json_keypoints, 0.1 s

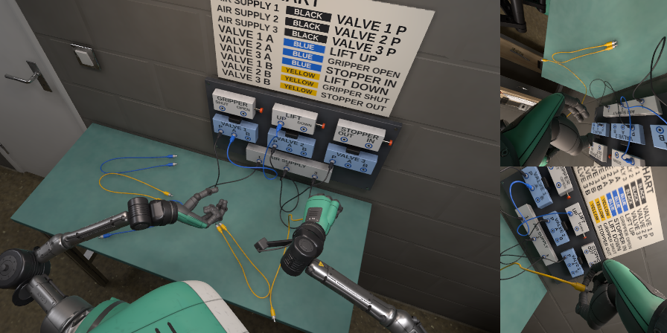R 510 -174 328, 45 -41 -79, 89 25 38, 0, tips 17 35 105, 20 57 107, 7 45 63, -10 42 56, -22 42 51. L 499 123 269, 89 -46 3, 25 53 81, 29, tips 15 -25 124, 24 -69 125, 6 -68 125, -10 -40 66, -22 -39 60. Base. Camera 50 -138 1104, 56 20 -80, 34 -94 -1
{"right": {"points": [455.5, -124.5, 423.2, 500.4, -176.4, 324.2, 518.6, -171.4, 331.9], "thumb": [17.5, 35.3, 105.4], "index": [19.8, 56.8, 107.5], "middle": [6.8, 44.8, 63.0], "ring": [-10.4, 42.3, 56.3], "little": [-21.8, 41.5, 50.9]}, "left": {"points": [392.0, 178.1, 266.0, 504.7, 135.9, 289.0, 492.5, 110.1, 249.5], "thumb": [15.2, -24.8, 124.2], "index": [23.7, -68.6, 125.1], "middle": [5.9, -68.4, 125.3], "ring": [-9.8, -40.2, 66.1], "little": [-21.6, -39.2, 59.8]}, "base": [0.0, 0.0, 0.000]}

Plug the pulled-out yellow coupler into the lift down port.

{"right": {"points": [444.6, -150.9, 457.2, 500.7, -207.7, 367.1, 517.5, -200.6, 375.2], "thumb": [18.6, 42.7, 102.3], "index": [20.5, 48.8, 103.4], "middle": [6.8, 44.9, 63.0], "ring": [-10.6, 42.6, 56.0], "little": [-21.3, 41.3, 51.0]}, "left": {"points": [392.1, 178.2, 265.8, 504.8, 136.3, 288.8, 492.6, 110.3, 249.1], "thumb": [15.3, -24.6, 124.2], "middle": [5.9, -68.6, 125.3], "ring": [-9.9, -40.0, 66.6], "little": [-21.4, -39.2, 59.9]}}
